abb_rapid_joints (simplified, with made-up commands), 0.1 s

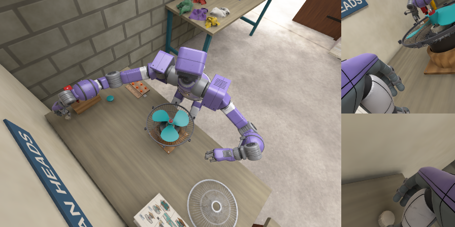R joints 104 53 -45 45 32 -78 53, 604 -624 58, 0 1 -100, 36 -93 -1, 42, tips 15 18 124, 23 75 125, 6 75 125, -10 40 66. L joints 40 61 29 112 110 -90 -37, 420 322 157, 15 -26 -95, -47 83 -30, 28, tips 15 -25 124, 24 -69 125, 6 -68 125, -10 -40 66. Torso joints 299. Base. Camera 776 180 1040, -48 -18 -86, -48 88 8
T_ROB_R: MoveAbsJ [104.3,53.1,-44.6,44.7,31.5,-78.1,53.2], v10, fine, tool0;
T_ROB_R: g_MoveTo 42.2;
T_ROB_R: Set_thumb [15.1,18.0,124.4];
T_ROB_R: Set_index [23.3,74.9,125.3];
T_ROB_R: Set_middle [6.3,75.5,125.1];
T_ROB_R: Set_ring [-9.5,40.5,65.7];
T_ROB_L: MoveAbsJ [40.5,61.2,28.7,111.8,110.2,-89.6,-36.5], v10, fine, tool0;
T_ROB_L: g_MoveTo 28.2;
T_ROB_L: Set_thumb [15.2,-25.1,124.4];
T_ROB_L: Set_index [23.8,-68.7,125.3];
T_ROB_L: Set_middle [5.9,-68.0,125.1];
T_ROB_L: Set_ring [-10.0,-40.4,65.7];
Set_torso [299.3];
Set_base [0.0,0.0,0.0];

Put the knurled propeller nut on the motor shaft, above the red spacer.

T_ROB_R: MoveAbsJ [103.6,52.7,-44.7,44.3,30.4,-78.0,55.9], v80, fine, tool0;
T_ROB_R: g_MoveTo 42.3;
T_ROB_R: Set_thumb [15.4,17.2,124.4];
T_ROB_R: Set_index [23.3,74.8,125.3];
T_ROB_R: Set_middle [6.3,75.8,125.1];
T_ROB_R: Set_ring [-9.5,40.4,65.8];
T_ROB_L: g_MoveTo 28.4;
T_ROB_L: Set_thumb [15.0,-24.7,124.2];
T_ROB_L: Set_index [23.1,-69.0,125.8];
T_ROB_L: Set_middle [5.9,-68.6,125.6];
T_ROB_L: Set_ring [-9.9,-40.5,65.4];
Set_base [-0.1,0.3,0.0];
